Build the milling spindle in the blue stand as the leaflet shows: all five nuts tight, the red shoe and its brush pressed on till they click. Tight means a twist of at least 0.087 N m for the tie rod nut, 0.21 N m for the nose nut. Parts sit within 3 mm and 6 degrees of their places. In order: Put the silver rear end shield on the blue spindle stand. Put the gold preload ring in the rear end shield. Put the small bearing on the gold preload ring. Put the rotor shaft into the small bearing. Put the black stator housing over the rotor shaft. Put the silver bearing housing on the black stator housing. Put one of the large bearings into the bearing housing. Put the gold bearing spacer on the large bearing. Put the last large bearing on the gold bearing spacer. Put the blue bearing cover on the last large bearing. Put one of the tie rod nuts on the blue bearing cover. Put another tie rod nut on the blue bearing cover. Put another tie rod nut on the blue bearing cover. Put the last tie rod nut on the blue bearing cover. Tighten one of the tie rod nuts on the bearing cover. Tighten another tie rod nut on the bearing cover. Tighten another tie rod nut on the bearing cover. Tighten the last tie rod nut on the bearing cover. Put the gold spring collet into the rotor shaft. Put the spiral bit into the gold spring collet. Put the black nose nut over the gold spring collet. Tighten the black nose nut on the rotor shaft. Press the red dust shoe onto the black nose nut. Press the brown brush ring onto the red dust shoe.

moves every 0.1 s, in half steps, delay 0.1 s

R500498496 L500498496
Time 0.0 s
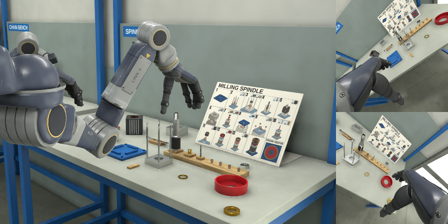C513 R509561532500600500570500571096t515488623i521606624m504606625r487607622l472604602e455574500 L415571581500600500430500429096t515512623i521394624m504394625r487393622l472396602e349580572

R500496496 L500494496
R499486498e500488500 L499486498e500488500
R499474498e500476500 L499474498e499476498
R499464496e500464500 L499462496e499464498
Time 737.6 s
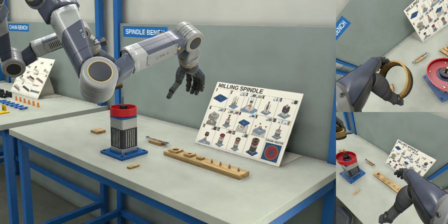C513 R512559571470594517549500587096t515477617i521617618m504617619r487617615l472614595e458537494 L440562669500600500430500428096t514513622i522388620m504389624r488393621l472397603e348542644

L552488406e562488500
L551490408e565486497
L546508417e557492492
L536528431
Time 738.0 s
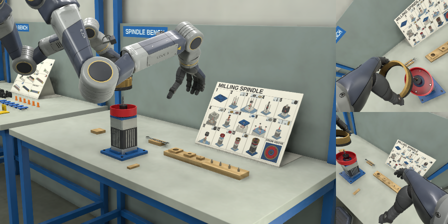C513 R512558571470594517549500587096t515477617i521617618m504617619r487617615l472614595e458537494 L453560646500600500430500428096t515513622i521388620m504389624r488393622l472397603e364539643

L519548461t497480502i499523506m501520502
L504560488
L496556500
L494542502
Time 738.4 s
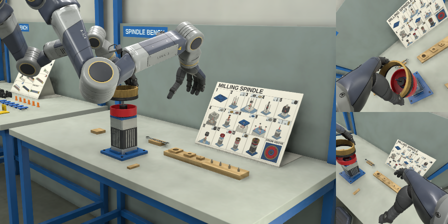C513 R512559571470594517549500587096t515477617i521617618m504617619r487617615l472614595e458537494 L457569639500600500430500428096t515513622i522388620m504389624r488393622l472397603e365541640

L496522501
L496506500
hold
hold
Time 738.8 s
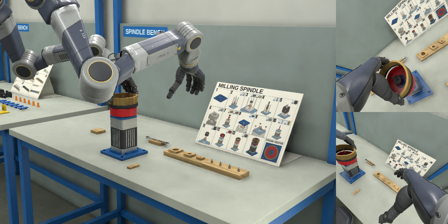C513 R512558571470594517549500587096t515477617i521617618m504617619r487617615l472614595e458537494 L457575639500600500430500428096t516513622i522388620m504389624r488393622l472397603e363543638

L498496501499500503500
L498498501497500503500
L498502501
L496508500
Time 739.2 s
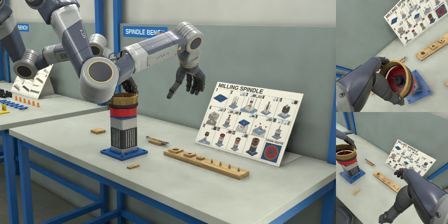C513 R512559571470594517549500587096t515477617i521617618m504617619r487617615l472614595e458537494 L457575639498600499430498428096t516513622i522388620m504389624r488393622l472397603e364543638

L496510500
L497510499
hold
hold
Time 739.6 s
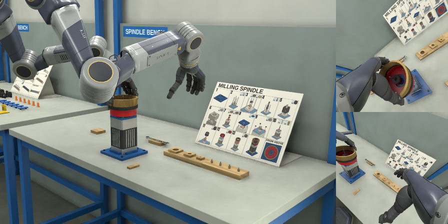C513 R512558571470594517549500587096t515477617i521617618m504617619r487617615l472614595e458537494 L457578639498600499430498428096t516513622i522388620m504389624r488393622l472397603e363543637

hold
L496502501t496479502i499524506r501508502
L496508501
L496510500
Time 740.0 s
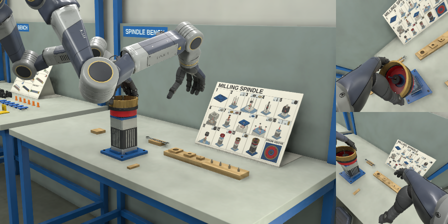C513 R512559571470594517549500587096t515477617i521617618m504617619r487617615l472614595e458537494 L457578639498600499430498428096t516513622i522388620m504389624r488394622l472397603e363543637

L496512500501500502500
hold
hold
L496506500
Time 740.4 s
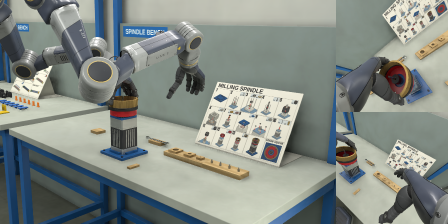C513 R511558570470594517549500587096t515477617i521617618m504617619r487617615l472614595e458537494 L457578639498600499430498428096t515513622i522388620m504389624r488394622l472397603e364543637

L496500500e500496504
L496496500e500494506
L496492500
hold
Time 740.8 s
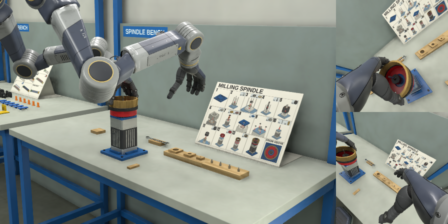C513 R512559571470594517549500587096t515477617i521617618m504617619r487617615l472614595e458537494 L457578639497600499430497428096t516513622i522388620m504389624r488394622l472397603e364543638

hold
L496494500
L496498500t496484503i499518505m501515502r501506502
Lt499495501i499506502m500505501r500502501
Lt500501500i500499500m500499500r500499500l500499499
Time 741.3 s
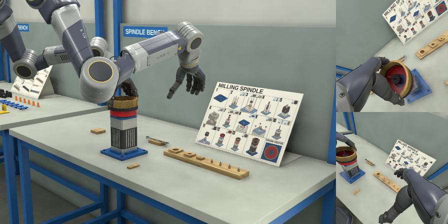C513 R512558571470594517549500587096t515477617i521617618m504617619r487617615l472614595e458537494 L457578639498600499430497428096t516514622i522388620m504389624r488393622l472397603e364543638

Lt500501500i500498499m500498499r500498498l500498498
Lt500502500i500497498m500497498r500496498l500496497
Lt500501500i500497497m500496497r500496497l500495497
Lt500509495i499489491m500490492r500492495l500490493
